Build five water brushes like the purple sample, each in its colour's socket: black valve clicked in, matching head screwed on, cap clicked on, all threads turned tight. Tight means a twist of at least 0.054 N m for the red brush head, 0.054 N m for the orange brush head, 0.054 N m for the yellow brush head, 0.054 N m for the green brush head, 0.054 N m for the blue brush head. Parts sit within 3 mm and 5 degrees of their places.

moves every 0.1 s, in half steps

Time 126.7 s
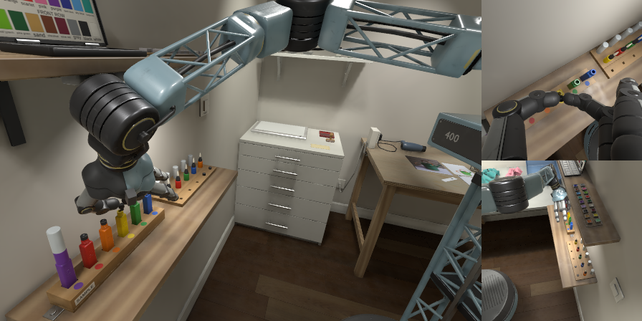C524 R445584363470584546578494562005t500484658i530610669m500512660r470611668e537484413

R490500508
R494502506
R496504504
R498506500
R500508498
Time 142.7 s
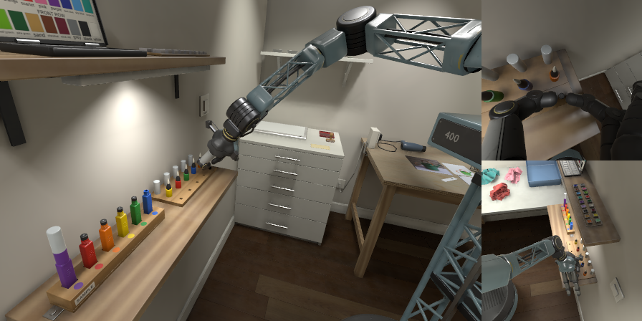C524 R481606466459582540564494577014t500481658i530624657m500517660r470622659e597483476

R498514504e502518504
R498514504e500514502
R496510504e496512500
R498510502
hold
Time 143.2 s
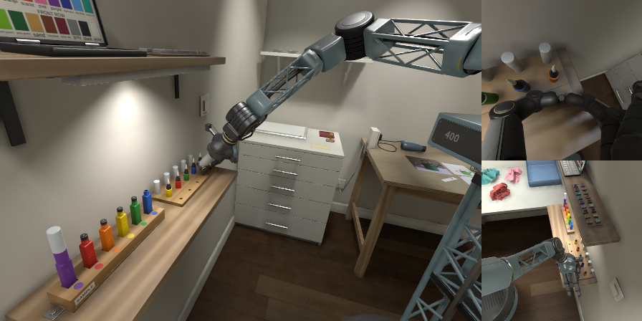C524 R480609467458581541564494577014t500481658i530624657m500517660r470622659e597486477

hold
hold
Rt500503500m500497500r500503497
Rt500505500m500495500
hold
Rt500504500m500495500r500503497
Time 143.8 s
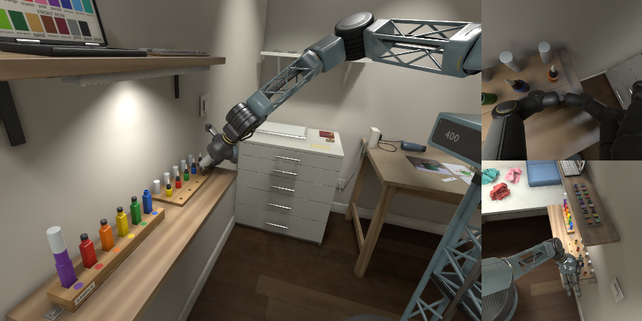C524 R481609467458581541564494577006t500484658i530624657m500513660r470622660e597486477

Rt500503500m500495500
Rt500499500i500499501m500498499r500502498
Ri500496504r500501499
Ri500494505r500500499
Rt500500499i500494505r500500499
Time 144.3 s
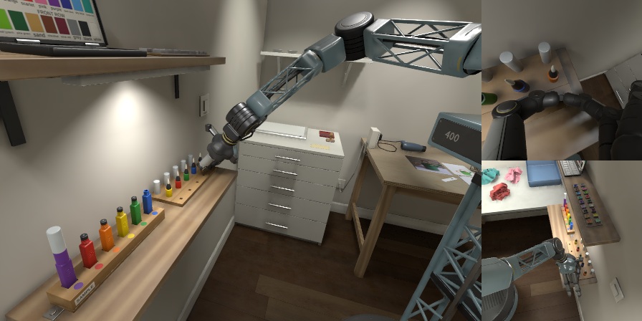C524 R481609467458581541564494577005t500484658i530622660m500512660r470619662e597486477

Rt500502499i500497502m500498499r500501499
Ri500497502
R500498500t500503499m500497499
R500488500t500504499i500493505m500495498r500501499
R500474496i500492505m500496498r500498501
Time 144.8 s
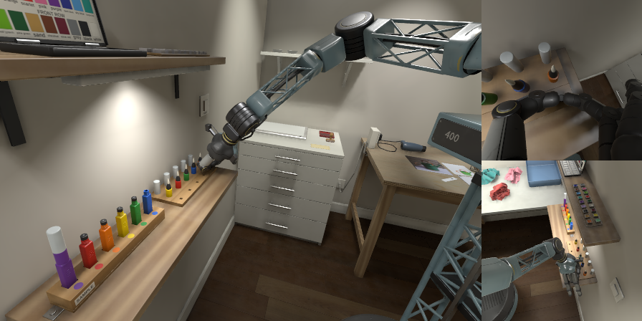C524 R481608467458581541564494577005t500484658i530615664m500512660r470616664e597486477

R496464476t500502499i500493505m500497499r500499501
R492460448r500502498
R485454418500504498500i500499501e466474478
R481448400500506498500i500501500m500497498r500504497e450474468
R477446390500508498500e442474462
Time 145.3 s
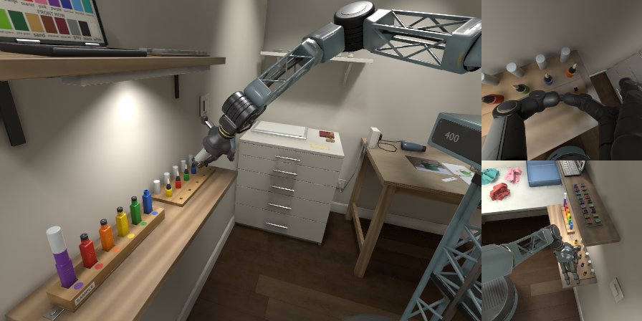C524 R478598453460582541565494575005t500485658i530609669m500512660r470611668e592479473

R475446386500508500500i500499500m500496498e438474458
R473454384500508500500t500503498i500499500r500502499e432482452
R469458386500508500500i500498501m500495498r500499501e428484446
R465462384500508500500i500494503m500495497r500497502e424490439
R463464384500510500500t500504498i500492505m500494497r500495503e422496435
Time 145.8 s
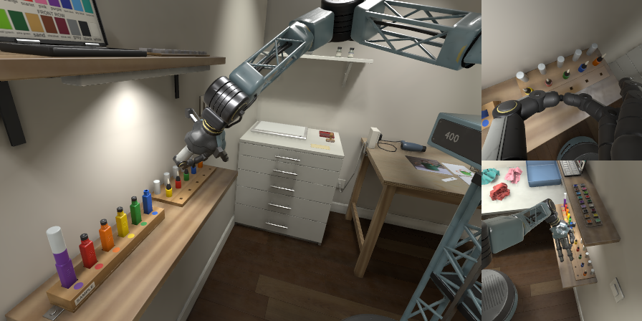C524 R472587427462582544570494571005t500485658i530609669m500512660r470615666e575474460

R459472384500510498500i500492505r500495504e418502427
R453478386500510498500i500492504r500493505e419510423
R449486386500512500500r500492505e417518415
R447492392500514502500t500502498i500498501m500496498r500498501e421524413
R449502406500512502500i500504498r500504497
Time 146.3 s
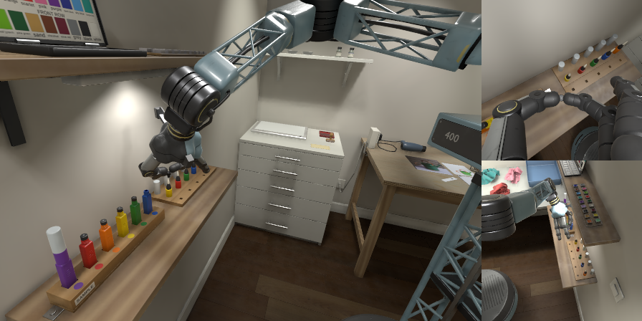C524 R460581396468582547578494563005t500485658i530597675m500512660r470604672e554477440

R453510426502512500500t500502499i500508496m500497499r500505497
R464514452502510500500i500509495r500503498
R478516472500508502500i500508495r500502498
R490512492i500506497m500497498r500503497
Ri500504498r500502498
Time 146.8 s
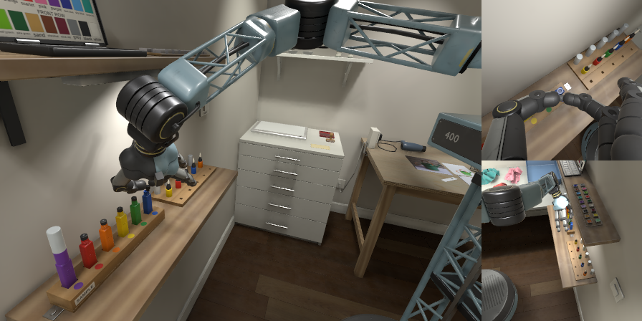C524 R452584384471582550583494556005t500484658i530608669m500512661r470610668e545482428

R500500500r500499500
hold
hold
hold
hold
R496498504
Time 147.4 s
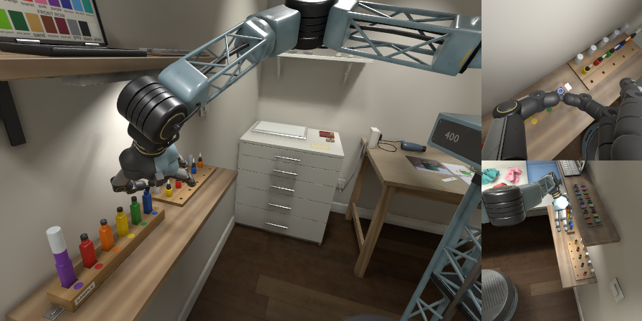C524 R452584384471581550582495557005t500484658i530610669m500512660r470609668e545482428

R494498510i500501499r500501500
R492500514
R492502512
R492502510
R496502506
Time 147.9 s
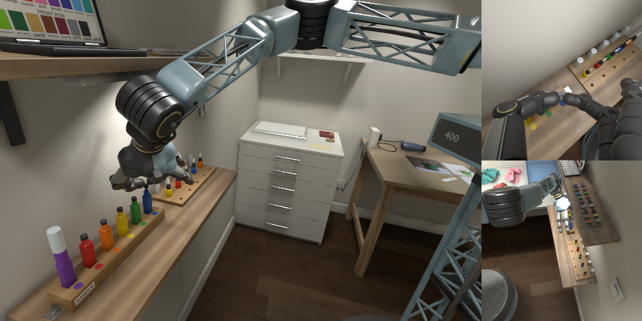C524 R450584386471582550582494557005t500484658i530611668m500512660r470610668e545482428

R498504504
R500506500
R500506500
R500508498
R500510500
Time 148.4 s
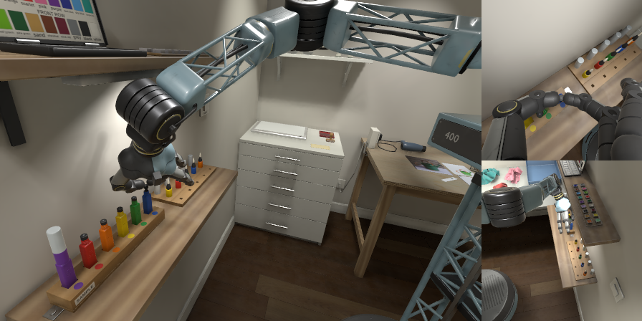C524 R450586387471581550582494557005t500484658i530611668m500512660r470610668e545483428

R500512500
R500512500
R500514502
R502516502i500498501m500496499r500499501e500516504
R502516504t500503498i500496502m500495498r500497502
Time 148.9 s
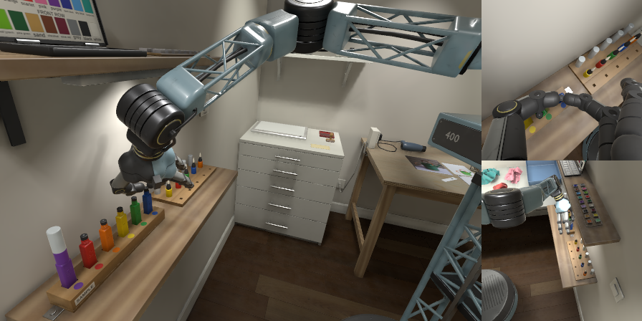C524 R450588387471581550582495557005t500485658i530610668m500513660r470610668e544485428

R502512502i500494504r500495503
Ri500493504m500494498
Ri500492504r500494503
Ri500493504r500493504
Ri500493503r500493504
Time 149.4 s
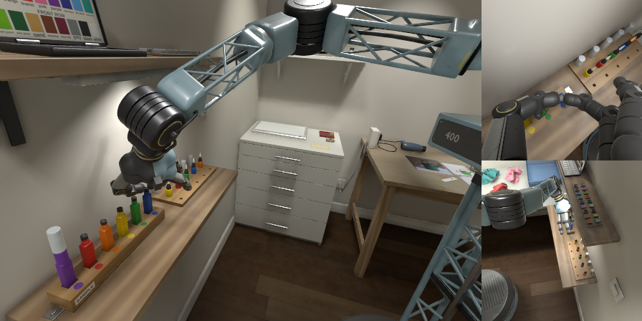C524 R450588387471581550582495557005t500484657i530601673m500513659r470604672e545486428

R500504500t500502499i500499501m500497499r500499501
R500496500t500501500i500503498m500499500r500504498
R500494500t500499500m500501500r500505497
R500494498
Rt500498500i500502499m500502500
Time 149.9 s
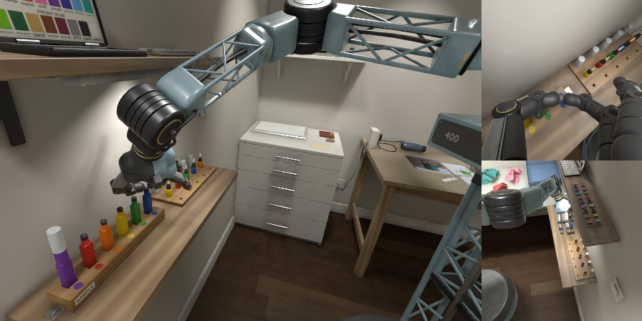C524 R450588387471582550582495557006t500484657i530601673m500513660r470603672e545485428

Rt500497500i500510494m500504500r500509494
Ri500516490r500514490
Rt500498500i500518488m500503500r500515489
Ri500513490r500511492
Ri500508494r500507495
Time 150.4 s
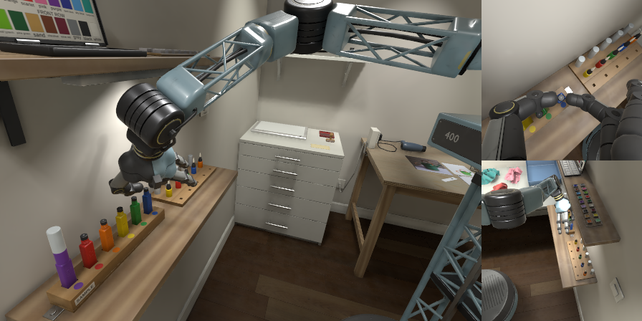C524 R450587387471581550582495557013t500481657i530619661m500517660r470619661e545485428

R504492498t500497500i500505496m500503500r500505496
R514476494502498502500t500493500m500506500
R530460502504496504500t500490500m500510500r500502498
R550452522506494504500t500488500m500511500
R556454536506494504500t500491501
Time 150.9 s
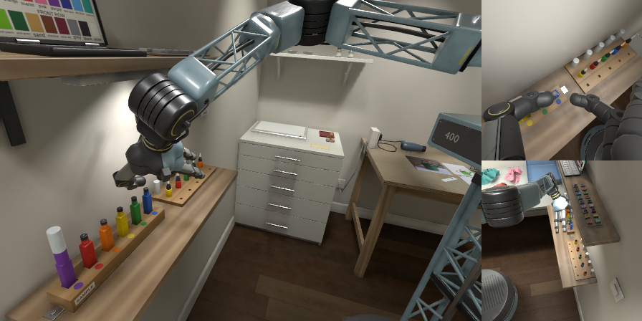C524 R455581388468580551581495559030t500472657i530624657m500526660r470624657e548478432

R546466532506496504500e534464536
R526480518e520484522
R510492506502500500500t500499500
hold
hold
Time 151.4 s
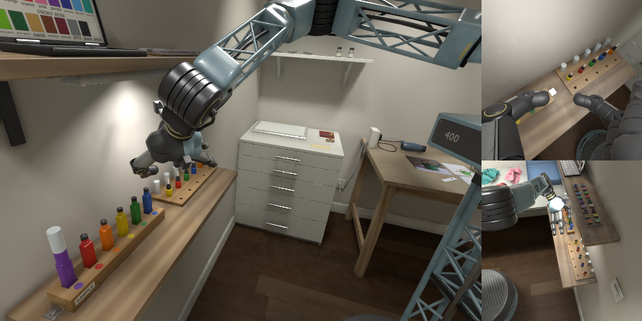C524 R461575392465577553580495560040t500467658i530624657m500530660r470624657e553473437

hold
Rt500500501m500501501
Rt500494508m500507507
Rt500475518m500526517
Rt500457519m500546518
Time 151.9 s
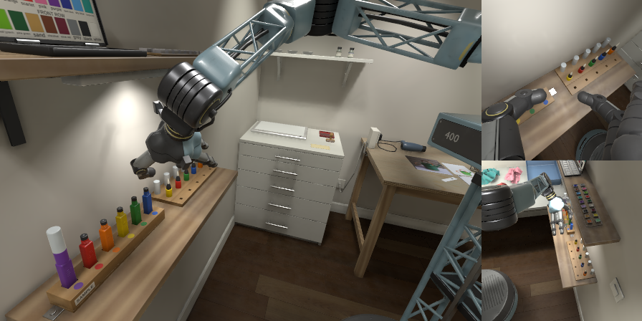C524 R461575392465577553580495560069t500454670i530624657m500546672r470624657e553473437

Rt500452512m500550511
Rm500534502
Rt500477497m500516498
Rm500505499
hold
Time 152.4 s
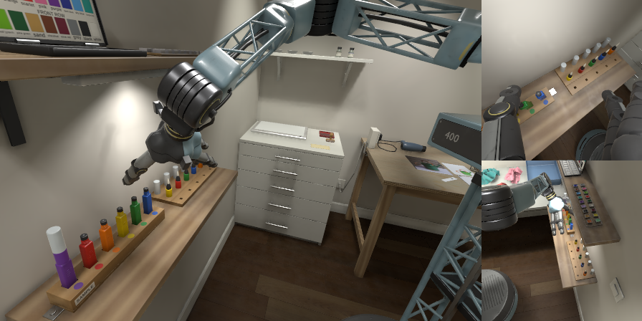C524 R461575392465577553580495560153t500409676i530624657m500590678r470624657e553473437

Rt500500499m500499500
R500500502t500504500m500494500
R500502502t500508500m500491500
R500502502t500510500m500490500
Rt500511499m500490499
